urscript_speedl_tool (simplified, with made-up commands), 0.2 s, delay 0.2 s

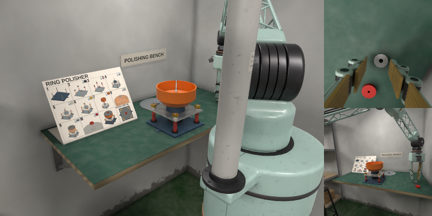R 369 559 1558, 0 100 -2, 51 2 86, 50. Base. Camera 625, 0 39 92, 100 -1 0

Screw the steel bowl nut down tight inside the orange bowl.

speedl(in_tool([0.001, 0.001, 0.002, 0.00, -0.01, -0.01]), a=5)
rq_move(183)
set_base([0.000, 0.000, 0.00])
